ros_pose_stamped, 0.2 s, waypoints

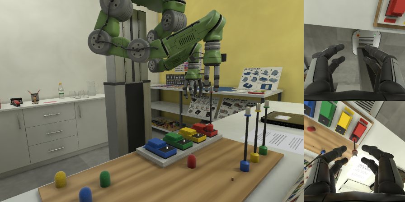R 401 18 984, 0 0 -100, -43 90 0, 36, tips 18 -26 146, 18 26 146, -18 26 146, -18 -26 146. L 221 180 916, 0 0 -100, -4 -100 0, 49, tips 18 33 147, 18 -32 147, -18 -32 147, -18 32 147. Base. Camera 727 -676 1057, -68 71 -17, 72 69 -3
right_pose: {position: {x: 0.4015, y: 0.0175, z: 0.9841}, orientation: {x: -0.222, y: 0.975, z: 0.002, w: 0.000}}
right_gripper: {position: 0.0356}
right_thumb: {thumb_x: 0.0179, thumb_y: -0.0258, thumb_z: 0.1462}
right_index: {index_x: 0.0184, index_y: 0.0258, index_z: 0.1464}
right_middle: {middle_x: -0.0184, middle_y: 0.0257, middle_z: 0.1462}
right_ring: {ring_x: -0.0184, ring_y: -0.0256, ring_z: 0.1465}
left_pose: {position: {x: 0.2210, y: 0.1802, z: 0.9163}, orientation: {x: -1.000, y: 0.018, z: -0.001, w: 0.001}}
left_gripper: {position: 0.0493}
left_thumb: {thumb_x: 0.0184, thumb_y: 0.0328, thumb_z: 0.1465}
left_index: {index_x: 0.0184, index_y: -0.0325, index_z: 0.1466}
left_middle: {middle_x: -0.0184, middle_y: -0.0325, middle_z: 0.1466}
left_ring: {ring_x: -0.0184, ring_y: 0.0325, ring_z: 0.1466}
base: {forward: 0.0000, left: 0.0000, turn_left: 0.000}

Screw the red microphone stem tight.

right_pose: {position: {x: 0.4001, y: 0.0143, z: 0.9847}, orientation: {x: -0.471, y: 0.882, z: 0.002, w: 0.000}}
right_gripper: {position: 0.0355}
right_thumb: {thumb_x: 0.0179, thumb_y: -0.0256, thumb_z: 0.1461}
right_middle: {middle_x: -0.0184, middle_y: 0.0258, middle_z: 0.1461}
right_ring: {ring_x: -0.0184, ring_y: -0.0257, ring_z: 0.1464}
left_pose: {position: {x: 0.2211, y: 0.1803, z: 0.9162}, orientation: {x: -1.000, y: 0.019, z: -0.001, w: 0.001}}
left_gripper: {position: 0.0496}
left_thumb: {thumb_x: 0.0184, thumb_y: 0.0332, thumb_z: 0.1470}
left_index: {index_x: 0.0184, index_y: -0.0324, index_z: 0.1469}
left_middle: {middle_x: -0.0184, middle_y: -0.0324, middle_z: 0.1469}
left_ring: {ring_x: -0.0184, ring_y: 0.0324, ring_z: 0.1469}
base: {forward: 0.0001, left: 0.0001, turn_left: 0.000}
